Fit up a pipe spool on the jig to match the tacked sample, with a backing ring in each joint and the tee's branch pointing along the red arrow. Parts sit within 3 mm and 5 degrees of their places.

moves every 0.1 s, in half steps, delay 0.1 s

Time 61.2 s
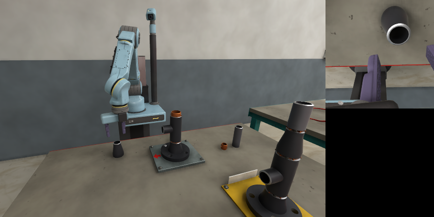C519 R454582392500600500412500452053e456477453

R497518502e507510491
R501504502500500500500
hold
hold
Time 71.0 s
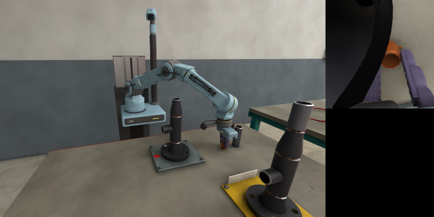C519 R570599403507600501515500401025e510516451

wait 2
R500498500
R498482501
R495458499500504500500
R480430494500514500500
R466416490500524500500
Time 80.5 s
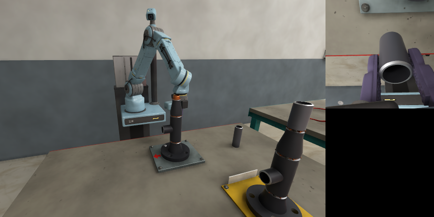C519 R519569417500600500412500452033e483470475

R498396478
R496402474
R495402465
R495406461
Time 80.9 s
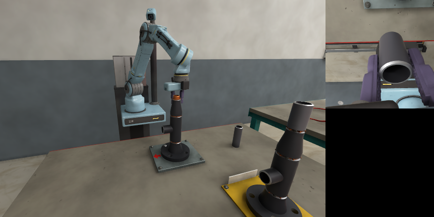C519 R519546412500600500412500452033e479467477

R495408449
R494414443
R493432439
R492448440
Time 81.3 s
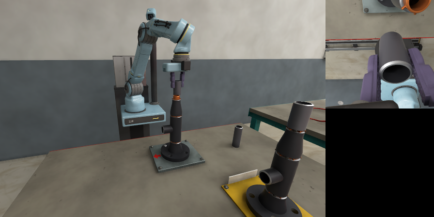C519 R517527400500600500412500453033e479471471

R493474446
R497496455
R498514473
R498522489
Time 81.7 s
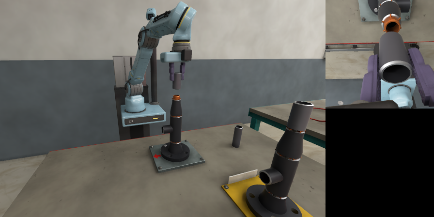C519 R516522390500600500412500452033e480477462

R499520498
R500512500
hold
R500500500
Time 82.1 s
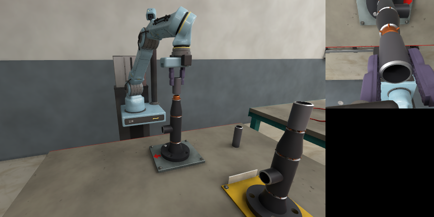C519 R516526389500600500412500452033e480477462

hold
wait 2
R500502500
R500506500
R500508500
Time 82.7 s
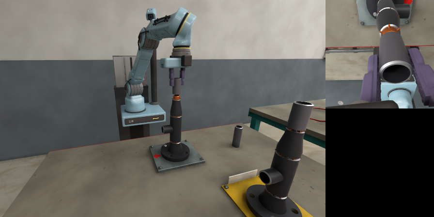C519 R516527389500600500412500452033e480477462

R498508501
R498508501
R500508500
R500508500
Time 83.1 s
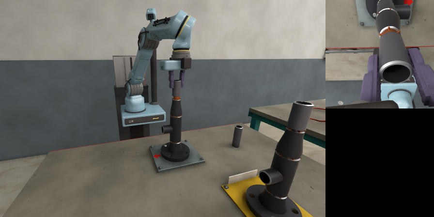C519 R516529389500600500412500453033e480477462

R500508500
R500508500
R500508500
hold
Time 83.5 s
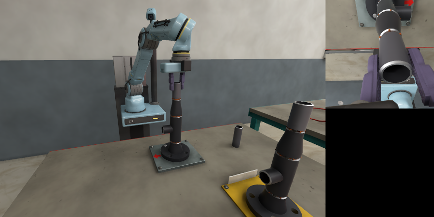C519 R516531389500600500412500452033e480477462

R500502500
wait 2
R500502500500500500513
R500500500
R503500501
R504496502500500500539
R504480502
R502460503
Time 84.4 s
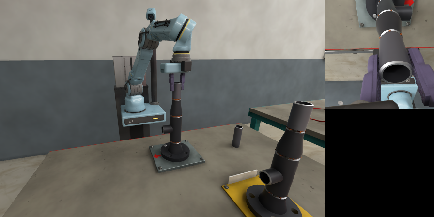C519 R516531389500600500412500452034e480477463

R497442507
R490430515
R478434537
R468448559
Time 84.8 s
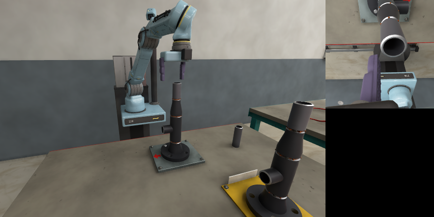C519 R515517392500600500412500453072e478473466

R463466567
R466482560
R475492543
R483496529
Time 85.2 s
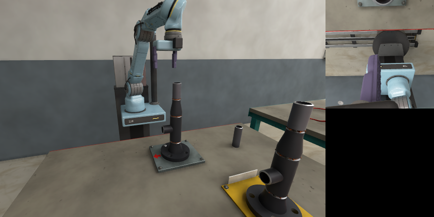C519 R508511405500600499412500452072e470463479

R490498515
hold
hold
hold
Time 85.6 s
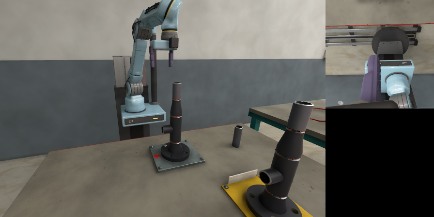C519 R506510408500600500412500452072e469462481

hold
hold
hold
hold
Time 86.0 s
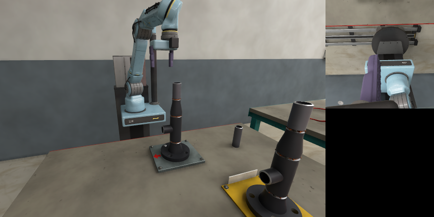C519 R506510408500600500412500452072e469462481

hold
hold
hold
hold
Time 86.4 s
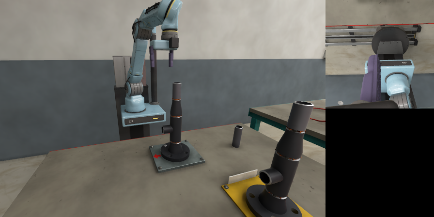C519 R506510408500600500412500452072e469462481

done
